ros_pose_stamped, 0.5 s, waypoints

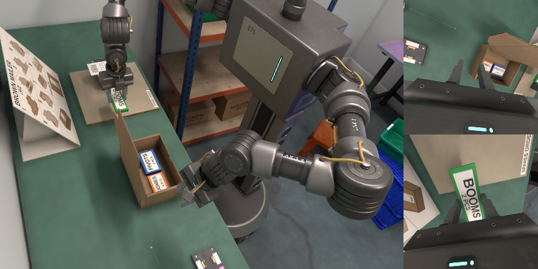R 494 -301 118, 2 -1 -100, -98 18 -3, 46. L 548 197 180, 29 -28 -92, -3 -96 28, 34. Camera 859 498 973, -48 -44 -76, -79 59 16
right_pose: {position: {x: 0.4940, y: -0.3009, z: 0.1178}, orientation: {x: -0.641, y: 0.767, z: -0.011, w: 0.006}}
right_gripper: {position: 0.0459}
left_pose: {position: {x: 0.5476, y: 0.1970, z: 0.1798}, orientation: {x: 0.979, y: 0.007, z: 0.145, w: 0.142}}
left_gripper: {position: 0.0336}

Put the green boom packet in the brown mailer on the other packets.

right_pose: {position: {x: 0.4801, y: -0.1384, z: 0.1191}, orientation: {x: -0.634, y: 0.773, z: -0.009, w: 0.010}}
right_gripper: {position: 0.0433}
left_pose: {position: {x: 0.5477, y: 0.1971, z: 0.1801}, orientation: {x: 0.979, y: 0.007, z: 0.145, w: 0.142}}
